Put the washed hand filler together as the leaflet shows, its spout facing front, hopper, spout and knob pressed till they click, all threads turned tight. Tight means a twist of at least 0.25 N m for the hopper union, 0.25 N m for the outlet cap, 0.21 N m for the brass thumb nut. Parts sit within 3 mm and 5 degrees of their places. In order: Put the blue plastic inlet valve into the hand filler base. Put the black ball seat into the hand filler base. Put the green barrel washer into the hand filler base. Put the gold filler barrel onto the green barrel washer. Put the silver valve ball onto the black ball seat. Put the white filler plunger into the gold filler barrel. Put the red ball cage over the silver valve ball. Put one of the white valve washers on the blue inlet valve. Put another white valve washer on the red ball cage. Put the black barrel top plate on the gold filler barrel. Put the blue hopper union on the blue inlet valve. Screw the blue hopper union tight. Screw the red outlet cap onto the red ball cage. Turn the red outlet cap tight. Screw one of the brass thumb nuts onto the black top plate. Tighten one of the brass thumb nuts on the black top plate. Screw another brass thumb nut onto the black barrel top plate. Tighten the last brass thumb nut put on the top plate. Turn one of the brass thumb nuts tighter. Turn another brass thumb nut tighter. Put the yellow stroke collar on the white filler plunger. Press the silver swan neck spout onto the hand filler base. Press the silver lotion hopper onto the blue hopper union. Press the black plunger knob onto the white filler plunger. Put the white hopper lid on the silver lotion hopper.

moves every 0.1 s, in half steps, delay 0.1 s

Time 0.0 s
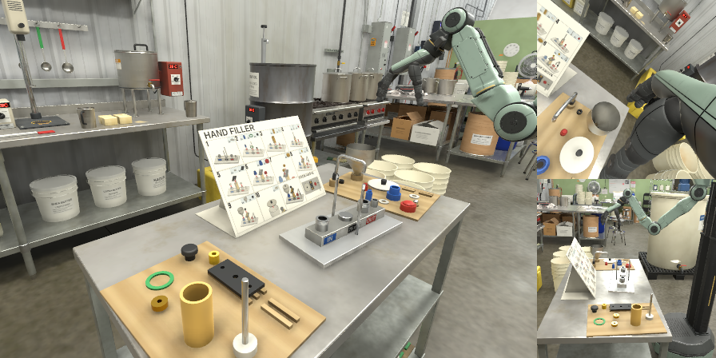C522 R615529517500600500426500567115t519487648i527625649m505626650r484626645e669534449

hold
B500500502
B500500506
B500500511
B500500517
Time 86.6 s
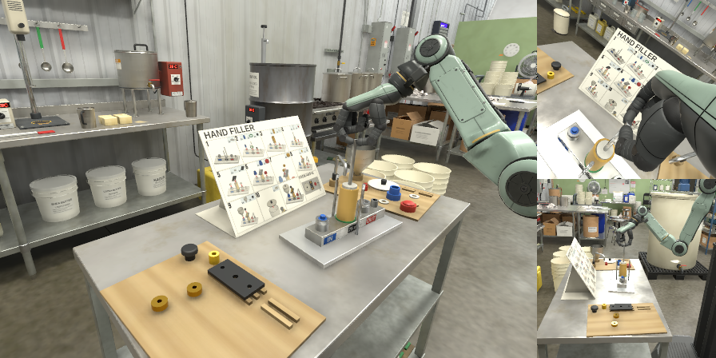C522 R557551435486598488414494550000t522541629i525565631m508554576r487551567e618547365

R500550500
R502550499
R502544499503500501500
R500534500
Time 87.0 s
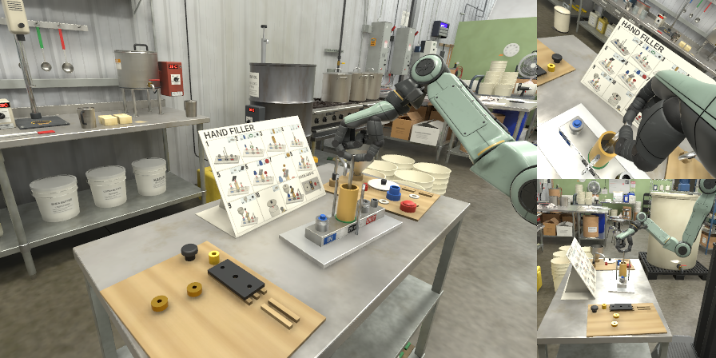C522 R557562435486598488414494550000t522541629i525565631m508554576r487551567e620549360

R500522500
R500514500
R500510500
hold
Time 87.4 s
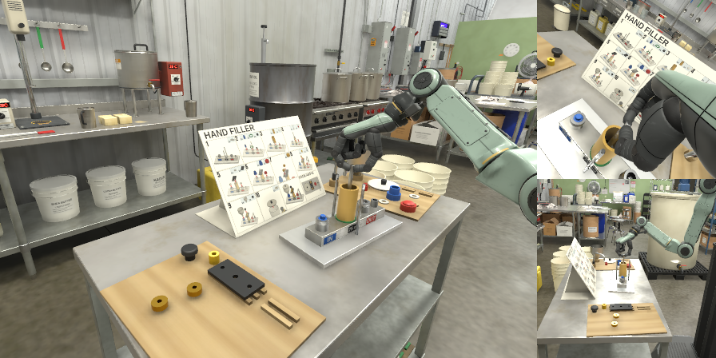C522 R557568435486598489414493550000t522541629i525565631m508554576r487551567e621549357

hold
hold
Rt501503499i501496498
Rt500499500i500499500
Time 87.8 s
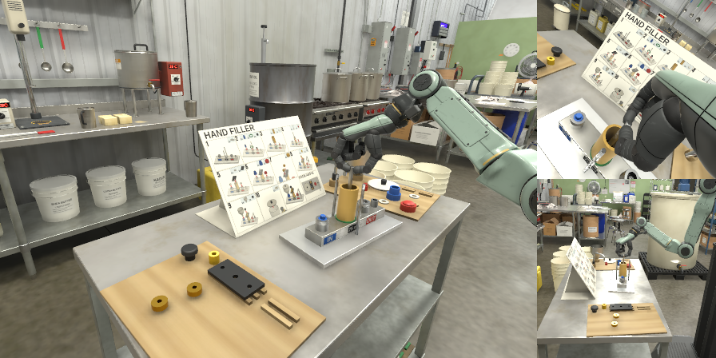C522 R557568435486598489414493550000t522541629i525565631m508554576r487551567e621549357

Ri500501500
hold
Rt500500499i500501499
R500498500t500499499i500501499
R500482500t500495500i499505499m500500501r500500501
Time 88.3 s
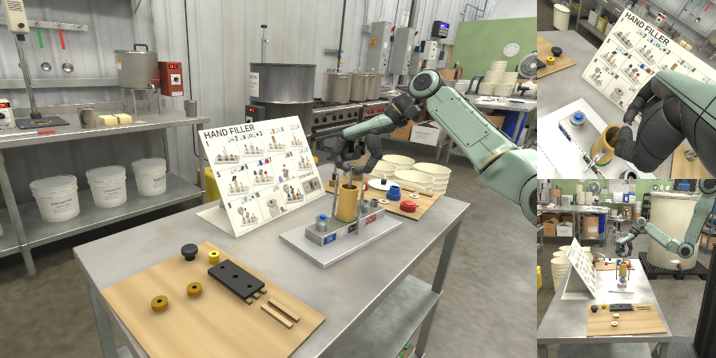C522 R557568435486598489414493550002t522540629i525567631m508554576r487551567e621549357

R501462502t500492501i498512499m500499506r500498506
R504450514501500497500t500490502i498513500m500500507r500497508
R511448531504500495500t500490501i498512500m500500507r500497508
R521470559509500492500t500490500i499510500m500500507r500499506
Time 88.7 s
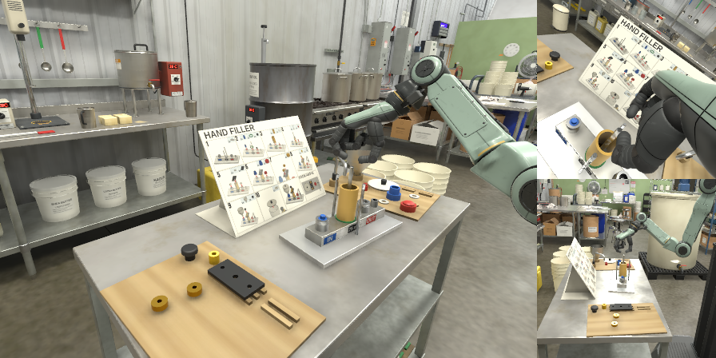C522 R558559438487599490414493550018t522530630i523580631m508553582r487549574e619549361

R530498582513500490500t500494499m499499506r500500504
R535514591514500489500t500498499
R537516590514500489500t500501499m500500502
R539516589514500489500t500502500r500500501
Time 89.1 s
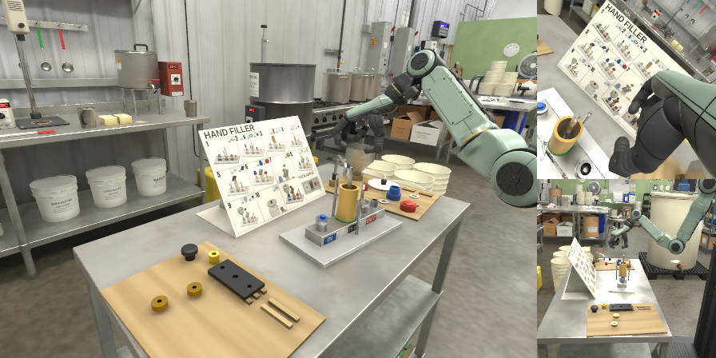C522 R564559456494600499413495550028t522523629i522588630m508552589r487548579e618545372

R540518588516502488500
R540518588516502488500
R543516588516500488500
R547516586516500488500
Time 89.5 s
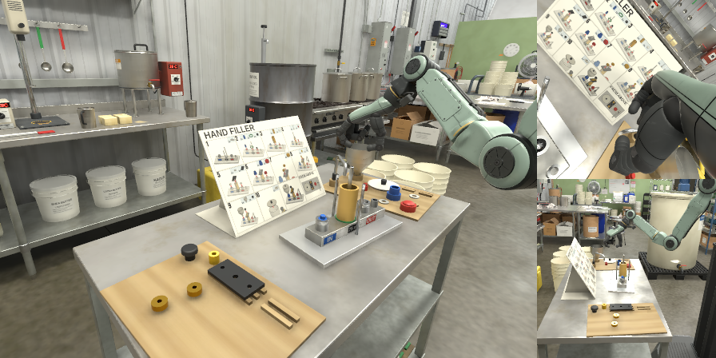C522 R574563476502599510413497550026t522525629i522588630m508553590r487548580e618542382

R547522584516502488500
R547534579514502489500
R543548572514502492500
R538564564514502492500
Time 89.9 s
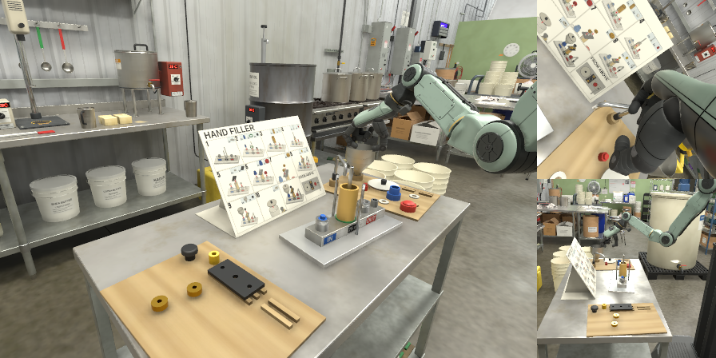C522 R584569494511598519413499550026t522525629i522588630m508553590r487548580e619537390

R533576552512500493500
R530586543510500494500
R523590535509500495500
R519584528507500496500
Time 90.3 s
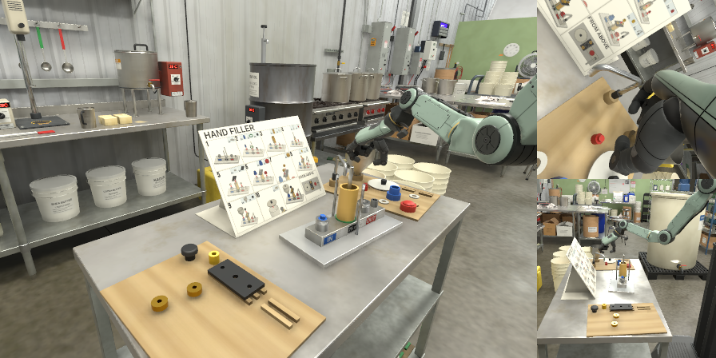C522 R591586506515595526413500550026t522525629i522588630m508553590r487548580e621535395

R515572521508502498500
R510558513
R504542502503500498500
R502522499
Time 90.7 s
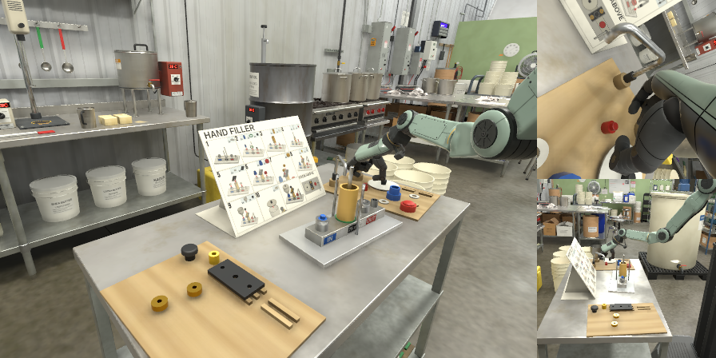C522 R594600511517594528414500551026t522525629i522588630m508553590r487548580e621533398

R499508498
hold
hold
R498520501t500502500i500498500
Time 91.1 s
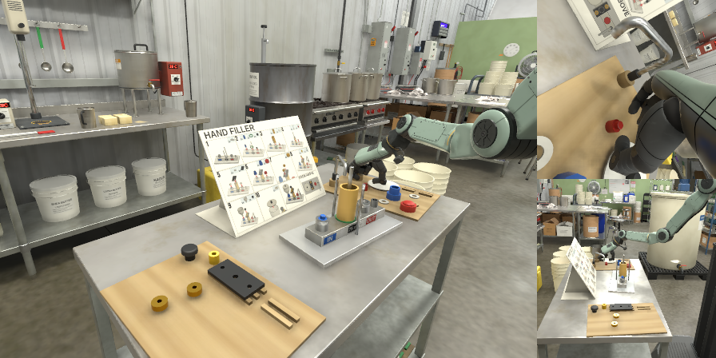C522 R594602511518594529414500551026t522525629i522588630m508553590r487548580e621533398

R498538501501500502500t500505500i500495500
R500536500
R500522500t500504500i500495500
R500510500i500495500
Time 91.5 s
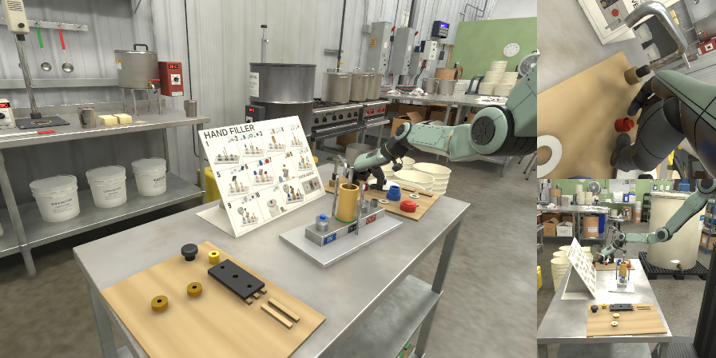C522 R594609511517594529414500551020t522529629i523583631m508553590r487548580e621531400

Rt500502500i500495500
Rt500502500i500495500
Rt500503500i500495500
Rt500503500i500495500
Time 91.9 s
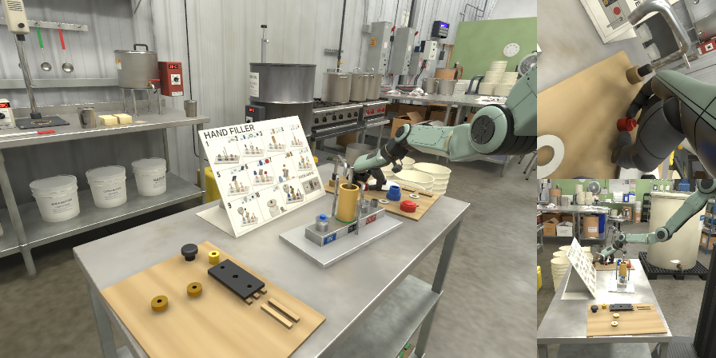C522 R594609511517594530414500551014t522532629i523577631m508553590r487548580e621531400

Rt500504500i501495500
Rt500504500i501495500
Rt500499499i500499499
Rt500501498i500498498m500500499r500500499
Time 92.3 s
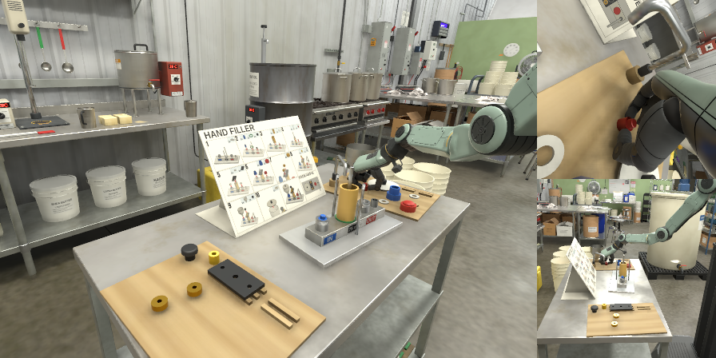C522 R594609511517594530414500551008t522536630i524572631m508553590r487548580e621531400

Rt501504498i501496498m500499496r500500497
Rt501505498i501495498r500500496
Rm500500496r500500496
Rt501505499i501494498m500500496r500500497
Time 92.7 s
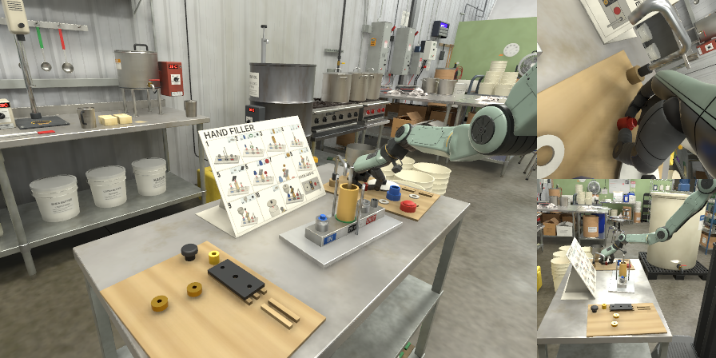C522 R594609511517594530414500551006t523536628i524572630m508552586r487548576e621531400

Rt500505499m500500496r500500497
R499496498m500500496r500500497
R501482497t500505498m500500496r500501497
R500466493m500500496r500501497
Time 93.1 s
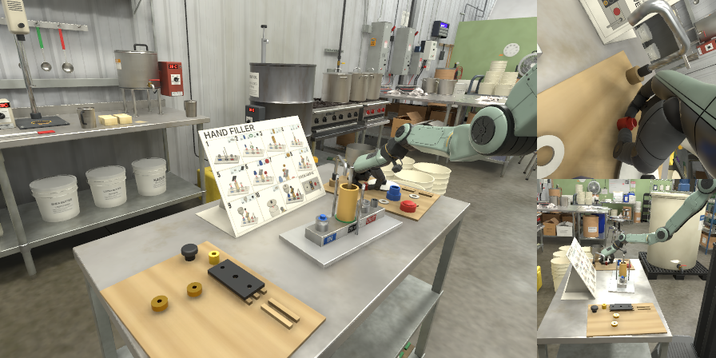C522 R594609511517594530414500551006t522537629i525572631m508552581r487548572e621531400

R502452480
R503444466m500501498r500501497
R504444451500502500500
R505446441500504500500
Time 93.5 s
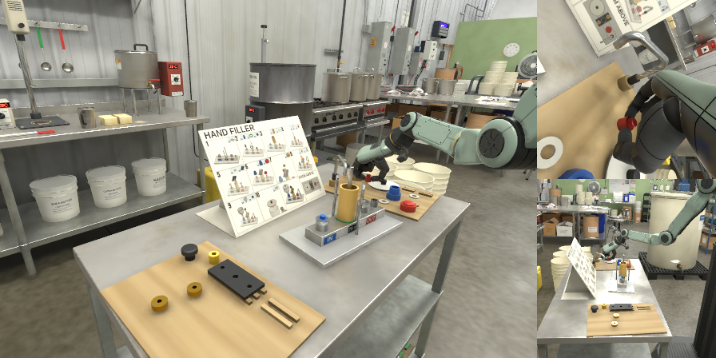C522 R595598505517594530414499551007t522537629i525572631m508553577r487550569e622536393

R503452431497504499500m500501499r500502499
R502464417497504499500
R502474408499506498500
R498478403497506499500
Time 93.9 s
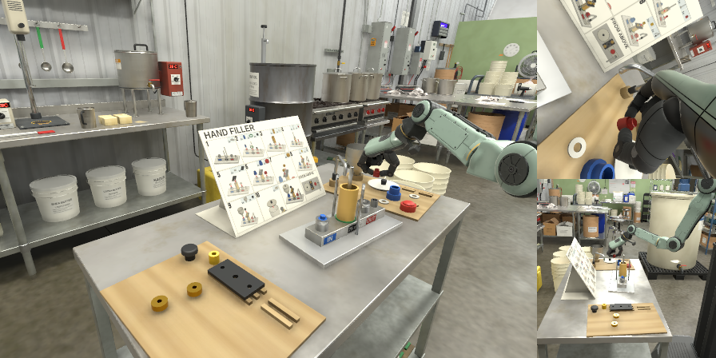C522 R596588489518594530416499553007t522537629i525572631m508554576r487552567e623544377

R490476404497506499500
R482478406498506501500
R469478412498508501500
R454478418497508499500
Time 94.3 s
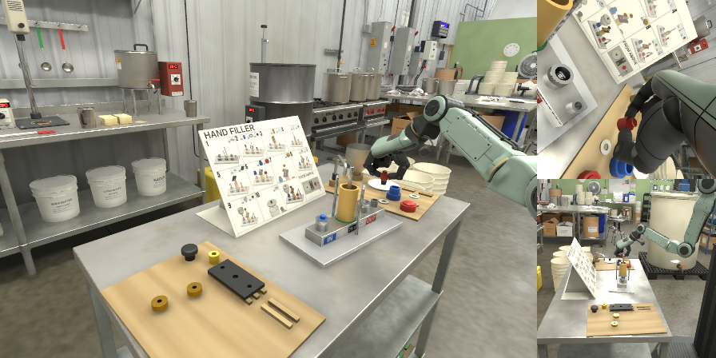C522 R593583468519594529418499558007t522537629i525572631m508554576r487552567e624549358

R440482426499508498500
R428492438499508498500
R432512452498508501500
R451538469498506501500
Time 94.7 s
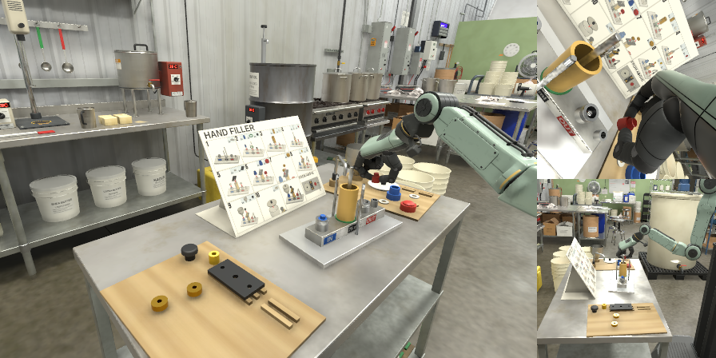C522 R579580452521594527422500563007t522537629i525572631m508554576r487552567e625551346

R473552481
R489546493
R497530499
R499512498
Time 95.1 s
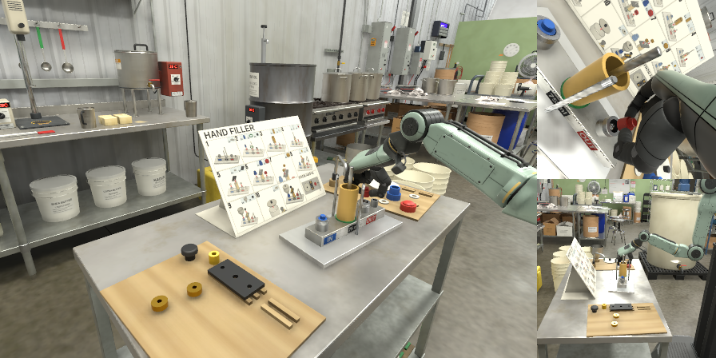C522 R574589449522594526424500564007t522537629i525572631m508554576r487552567e626551343

hold
R500500500
hold
R501502502494500506500
R501504502484502516500
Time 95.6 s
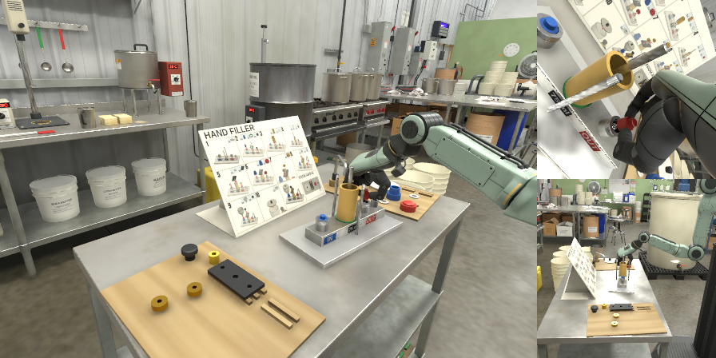C522 R574590449522594526423500564007t522537629i525572631m508554576r487552567e626551342

R501504502478502525500
R502504503477500523500
R502506503481500516500
R501510502491500508500
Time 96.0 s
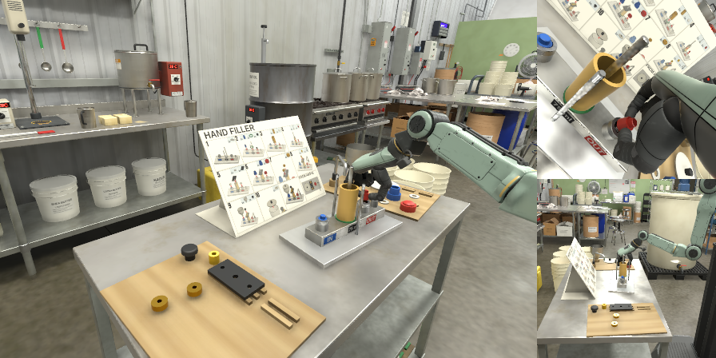C522 R574591448507599512424498565007t522537629i525572631m508554576r487552567e625551346

R501510502
R501506502
R502502503502500499500
R503500505504500495500
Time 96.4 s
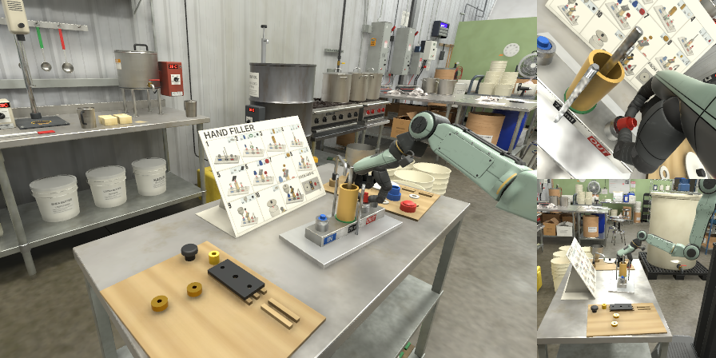C522 R574593449504600508424498565007t522537629i525572631m508554576r487552567e624551348

R504500502509500492500t502505498i501494497
R500500500514500489500
R498502497517500485500
R497502495519500484500
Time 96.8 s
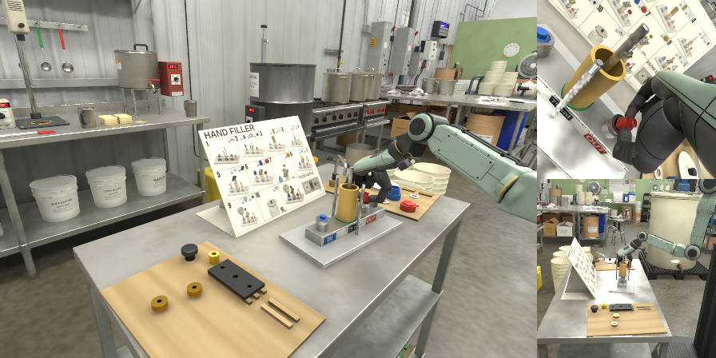C522 R574593450509599514424498565007t523537629i525571631m508554576r487552567e625551346

R497502495517500485500
R495502496515500486500
R498504497509500492500
R499504498
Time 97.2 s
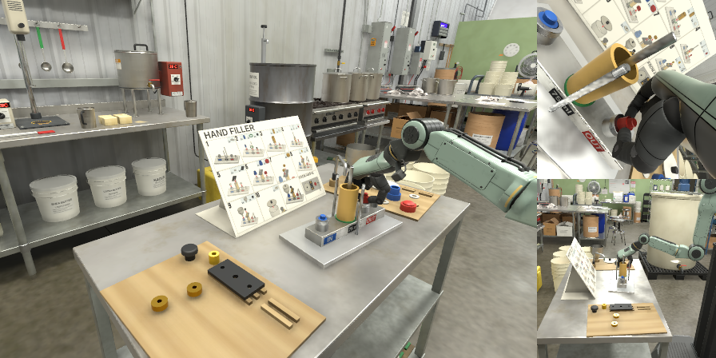C522 R574593449520594527424498565007t523537629i525571630m508554576r487552567e626551342

R499504498498500501500
hold
hold
R500500500500500500500
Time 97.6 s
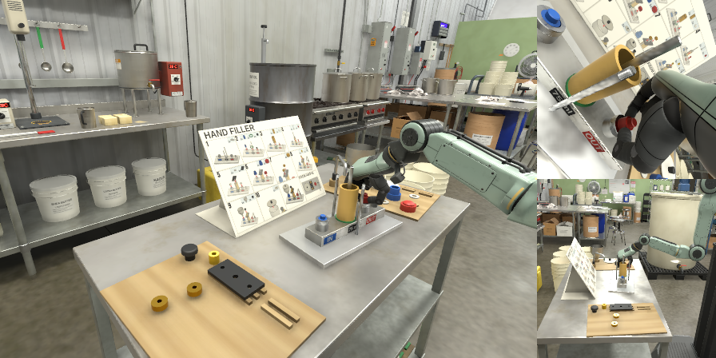C522 R574593449521594528424498565007t523537628i525571630m508554576r487552567e626551341

hold
hold
hold
R500502500t500504499
Rt500502499i500498499
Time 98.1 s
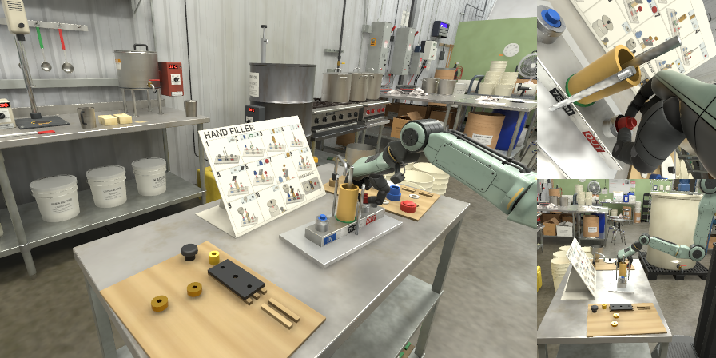C522 R574593449521594528424498565007t523537629i525571630m508554576r487552567e626551341

R500504500t500499500i500501500
hold
Rt500499500
R500502500t500499500i500501500
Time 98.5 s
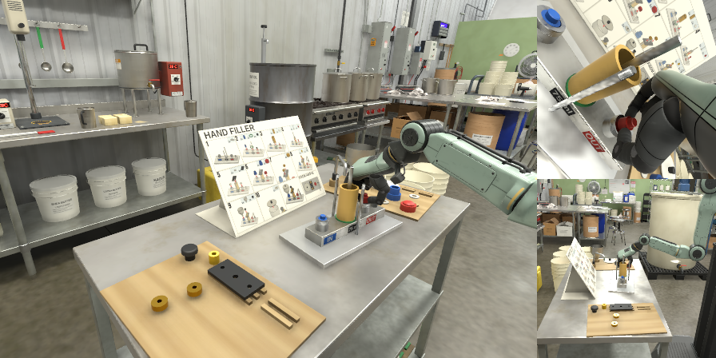C522 R574593449520594528424497565009t523536628i525573630m508554576r487552567e626551341

R500496500t500497500i499503500
R500488500t500493500i499508500m500499503r500499502
R500470500t500492501i499510500m500499507r500497507
R500458500t499496500i499507500m500500507r500497508
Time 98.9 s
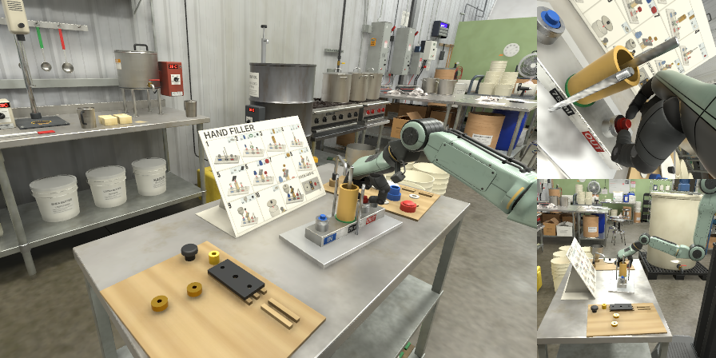C522 R574592449521594527424498565014t523532628i524576630m508554577r487552568e626551341

R500470500t499501500i499502500m500500507r500498508
Rm500500506r500499505
Rm500499505r500500504
hold
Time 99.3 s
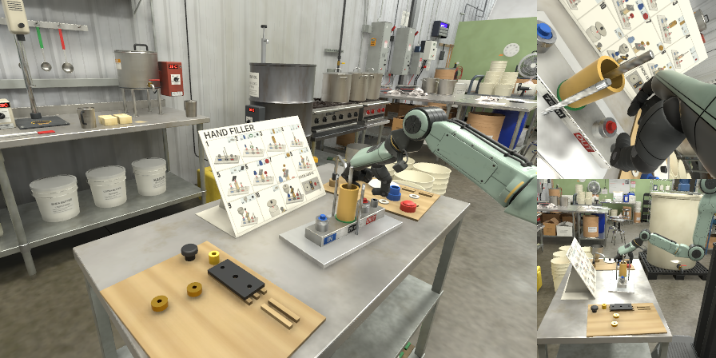C522 R574586449520594528424498565020t522529629i523583630m508553586r487548578e626551342

R500498500t500498500i500503500
R499482503498500501500t500496500i499505500m500500501
R499466510498498501500
R496464528495492503500
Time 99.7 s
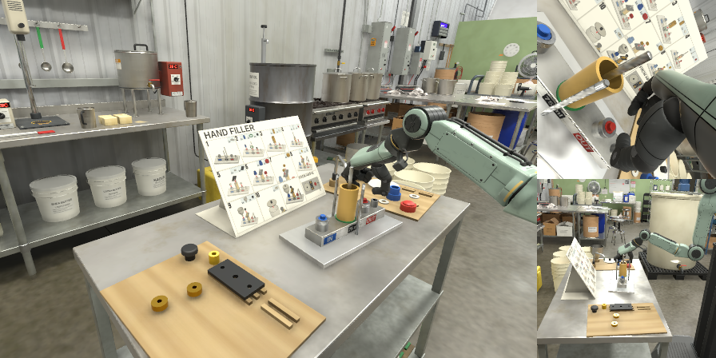C522 R574585449520594527424498565022t522528629i522585630m508552589r487549580e626551343

R495472550490484506500
R503494568485478506500
R514518578483474507500
R530532578483472510500
